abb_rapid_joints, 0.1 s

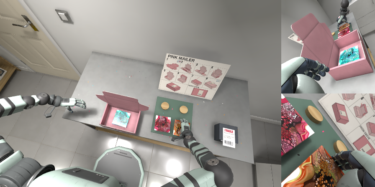R joints 100 55 11 91 -15 16 -61, 472 -409 824, 4 0 -100, 100 5 4, 81, tips 13 -28 92, 18 98 99, 3 95 103, -11 94 100. L joints 132 58 -1 106 -12 -34 -93, 403 276 966, -12 -28 -95, -52 84 -18, 78, tips 12 6 105, 17 -84 105, 4 -85 106, -11 -85 102. Torso joints 831. Base. Camera 253 -172 1819, 38 9 -92, 24 -97 0
T_ROB_R: MoveAbsJ [99.6,54.9,11.0,91.0,-15.1,15.8,-61.3], vmax, fine, tool0;
T_ROB_R: g_MoveTo 80.6;
T_ROB_R: Set_thumb [12.8,-28.2,92.5];
T_ROB_R: Set_index [17.7,97.6,99.3];
T_ROB_R: Set_middle [3.5,94.7,103.1];
T_ROB_R: Set_ring [-10.6,94.3,99.7];
T_ROB_L: MoveAbsJ [131.5,57.9,-1.2,106.3,-11.8,-33.6,-93.0], vmax, fine, tool0;
T_ROB_L: g_MoveTo 77.9;
T_ROB_L: Set_thumb [12.4,5.7,104.6];
T_ROB_L: Set_index [17.4,-84.5,105.4];
T_ROB_L: Set_middle [3.7,-85.1,105.6];
T_ROB_L: Set_ring [-10.7,-85.3,101.9];
Set_torso [830.6];
Set_base [0.0,0.0,0.0];

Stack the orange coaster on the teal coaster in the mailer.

T_ROB_R: MoveAbsJ [99.4,54.8,11.0,90.9,-15.0,15.7,-61.3], vmax, fine, tool0;
T_ROB_R: g_MoveTo 80.5;
T_ROB_R: Set_thumb [12.8,-14.2,100.5];
T_ROB_R: Set_index [17.7,91.6,101.4];
T_ROB_R: Set_middle [3.5,98.4,99.7];
T_ROB_R: Set_ring [-10.6,95.3,99.7];
T_ROB_L: MoveAbsJ [131.6,57.9,-1.2,106.4,-11.7,-33.6,-93.0], vmax, fine, tool0;
T_ROB_L: g_MoveTo 78.0;
T_ROB_L: Set_thumb [12.6,5.4,105.0];
T_ROB_L: Set_index [17.4,-84.3,105.4];
T_ROB_L: Set_middle [3.8,-85.3,105.2];
T_ROB_L: Set_ring [-10.6,-85.0,101.6];
Set_base [0.1,0.0,0.0];
